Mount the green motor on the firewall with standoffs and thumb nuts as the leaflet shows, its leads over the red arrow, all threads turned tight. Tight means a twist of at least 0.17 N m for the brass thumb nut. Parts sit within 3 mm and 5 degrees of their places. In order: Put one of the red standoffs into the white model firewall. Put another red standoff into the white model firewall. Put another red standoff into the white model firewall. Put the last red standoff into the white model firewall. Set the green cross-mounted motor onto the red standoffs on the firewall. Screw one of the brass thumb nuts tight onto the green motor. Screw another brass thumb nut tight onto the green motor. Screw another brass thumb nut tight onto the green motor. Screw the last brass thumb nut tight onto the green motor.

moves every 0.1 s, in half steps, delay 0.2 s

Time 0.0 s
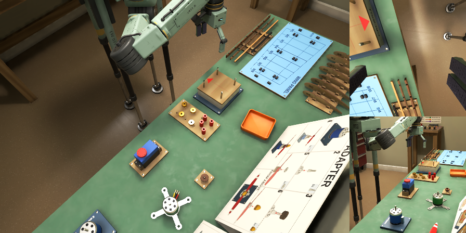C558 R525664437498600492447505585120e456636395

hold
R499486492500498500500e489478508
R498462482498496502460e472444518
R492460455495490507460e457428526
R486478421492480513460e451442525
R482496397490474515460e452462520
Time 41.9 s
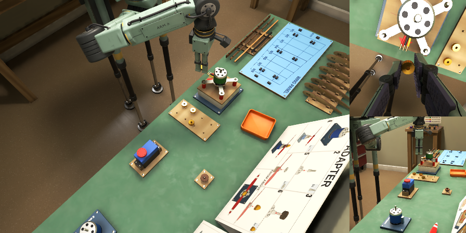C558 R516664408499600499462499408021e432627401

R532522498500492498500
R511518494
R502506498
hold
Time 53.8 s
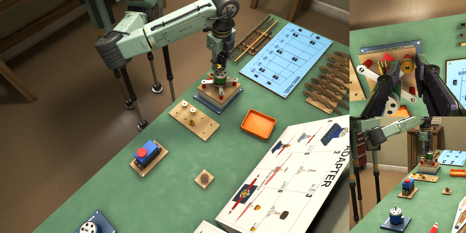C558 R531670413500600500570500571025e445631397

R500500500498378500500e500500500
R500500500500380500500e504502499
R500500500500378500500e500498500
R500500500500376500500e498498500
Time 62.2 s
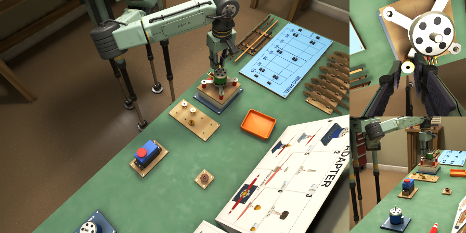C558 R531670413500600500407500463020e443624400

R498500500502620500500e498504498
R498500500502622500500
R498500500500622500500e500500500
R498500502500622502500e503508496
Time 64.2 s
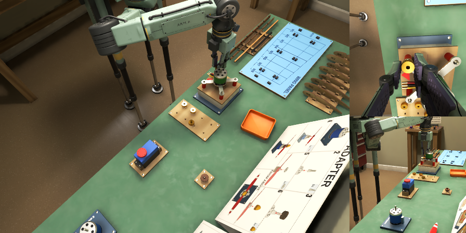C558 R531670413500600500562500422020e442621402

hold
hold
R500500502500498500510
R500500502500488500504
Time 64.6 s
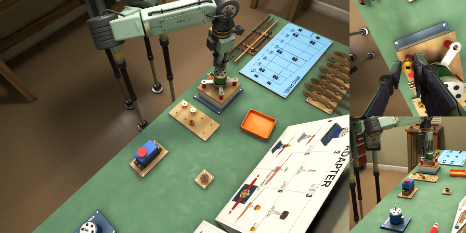C558 R531670413500600500544500410020e442618404

R500500502500450500500e502520488
R500502500500408500500
R500502500500384500500e509552475
R500502498500382500500
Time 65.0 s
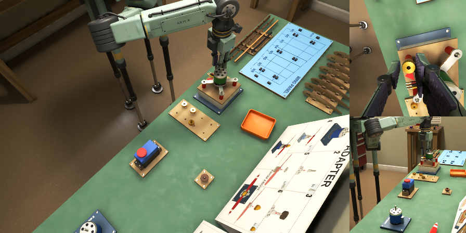C558 R531670414500600500564500423025e442619403

R500500498500382500500e514548480
R500500498500382500500e505520491
R500500500500382500500e503512496
R500500500500384500500e500500500
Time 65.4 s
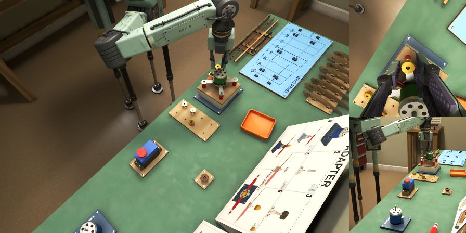C558 R531670413500600500599500488025e444630398

R500500500500380500500e502502500
R500500500498382500500e498494502
R500500500500382500500e498496502
R500500500500380500500e500498500
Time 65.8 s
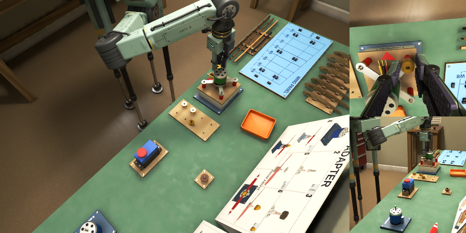C558 R531670413500600500567500574025e445631397

R500500500500380500500e502504498
R500500500500380500500e502506498
R500500500500382500500e498496502
R500500500500382500500e500500500
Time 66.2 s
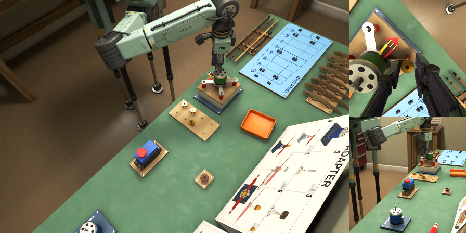C558 R531670413500600500486500599025e445631397

R500500500500384500500e498494502
R502500500500382500500e504506497
R500500500500382498500e500500500
R500500502500380498500e498504498
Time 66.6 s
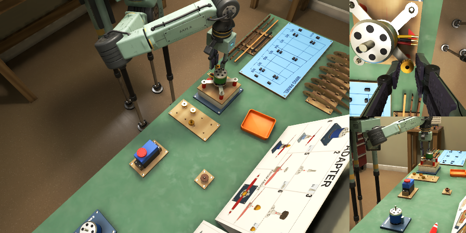C558 R531670413500600501416499555025e445631397

R500500502500380500500e502494502
R500500502500392500475e502500500
R500500500500430500500e498494502
R498500498500482500500
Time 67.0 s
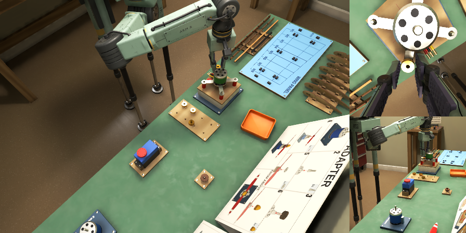C558 R531670414500600500404500473025e445631397

R500500498500546500500
R502500498500596500500e488460516
R500500498498618500500
R500500498498622500500e492470513
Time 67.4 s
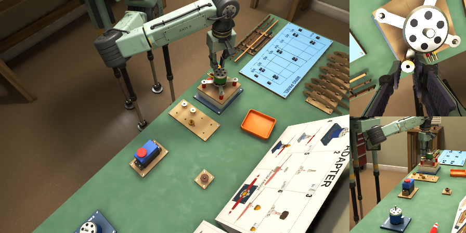C558 R531670414500600501403500475021e444630398

R500500498500622500500e497492504
R498500498500624500500e498498502
R498500498500622500500e500502500
R498500498500622502500e501492504
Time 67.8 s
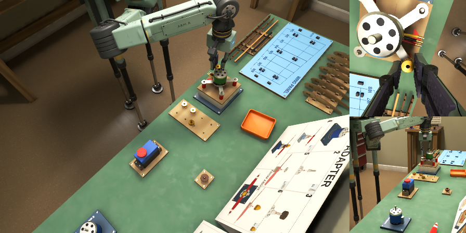C558 R531670413500600500419500558021e443624401

R496500499500622502500e498498500
R496500501500622500500e500506498
R496500501500624500500e498500500
R496500501502622502500e500500500
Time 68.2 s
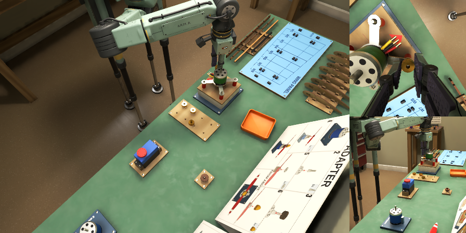C558 R531670413500600500481500598021e442623401

R496500503502624502500e500494502
R498500502500622502500e500498500
R498500502500620500500e502506498
R498498502500612500500e500502500
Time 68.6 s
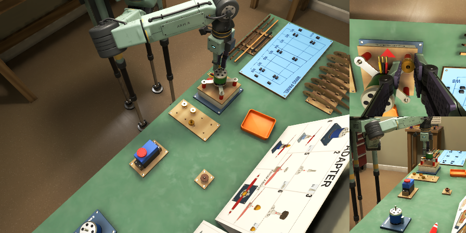C558 R531670413500600500565500576020e442623401

R500498502502576500500
hold
R500500500500506500500
hold
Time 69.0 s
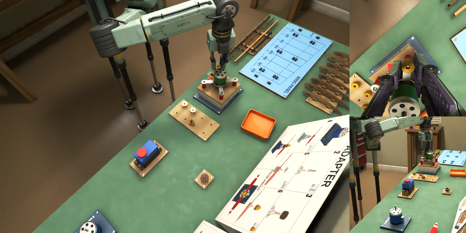C558 R531670413500600500599500511021e442623401

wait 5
R500502500
hold
hold
R500502500500508500500
R500502500500516500500
R500502500500520500500
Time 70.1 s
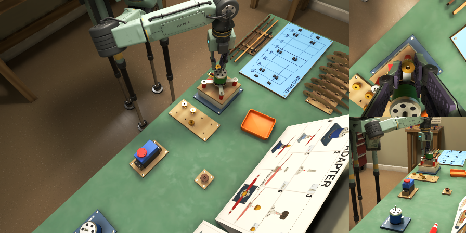C558 R531670413500600500599500511020e442623401

R500502500500518500500e501508496
R500502500500514500500
R500502500500510500500
R500500500500508500500e501508496
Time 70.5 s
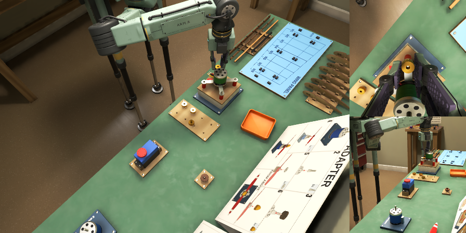C558 R531670413500600500600500499020e442622401

R500500500500508500500
R500500500500506500500
R500500500500508500500
R500500500500512500500
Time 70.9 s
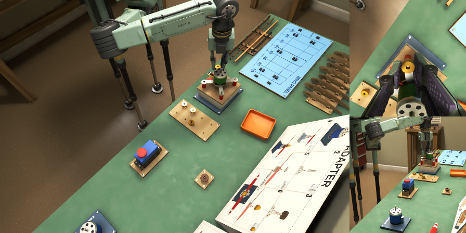C558 R531670413500600500600500493020e443624400

R500500500500518500500
R500500500500520500500
R500500500500518500500
R500500500500514500500
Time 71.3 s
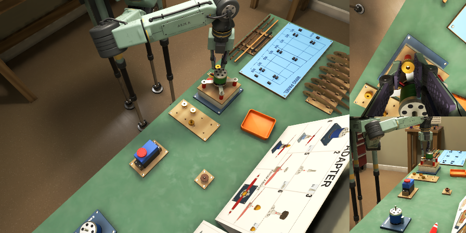C558 R531670413500600500599500486020e443623401

R500500500500510500500
R500500500500498500500
hold
hold
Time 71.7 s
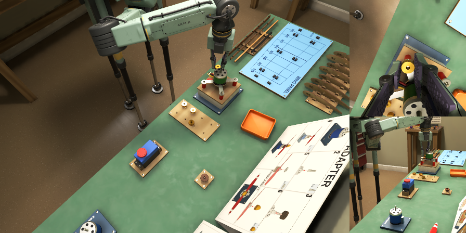C558 R531670413500600500597500475020e442622401

hold
hold
R500500500500514500500
R500500500502528500500e498504498
R500500500502524500500
